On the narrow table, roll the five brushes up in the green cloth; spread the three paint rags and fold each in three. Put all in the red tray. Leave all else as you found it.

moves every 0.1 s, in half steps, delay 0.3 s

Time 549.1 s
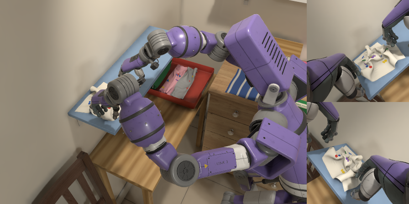C547 R469691453499600500402499518034t515523624i521571625m504572625r487572622e558670481 L451687413499600501581501441033t515477624i521429625m504429626r488428622e511688358

hold
hold
hold
hold
hold
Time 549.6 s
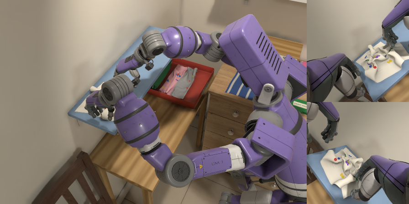C547 R467691453499600500401499517034t515523624i521571625m504572625r487572622e553670481 L449687412499600501581501442033t515477624i521429625m504429626r488428622e507688357

R505502502500504500500t500501500r500499500 L504500503500510500500
R510504502500508500500 L504502507500520500500
R513506502500508500500t501505500i500498500m500499500 L504502507500524500500
R512506501500508500500t500501500i500499500m500498500r500499500 L505500506500526500500
R510506502500508500500t501505499i500498500 L505500506500526500500
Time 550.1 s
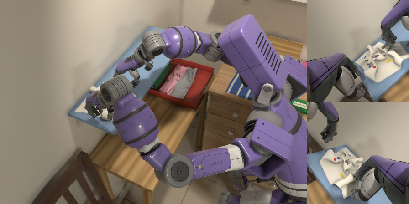C547 R467691453499600500402499519034t515523624i521571625m504572625r487572622e553670482 L449687413499600501578501438033t515477624i521429625m504429626r488428622e507688357

R510506502500508500500t500499500i500501500m500501500r500499500 L505502506500524500500
R510506502500508500500i500499500m500499500 L505502504500524500500
R508506503500508500500m500499500 L503500505500524500500
R505508502500506500500i500499500 L502502504500524500500
R503510501500504500500i500501500 L502502504500524500500
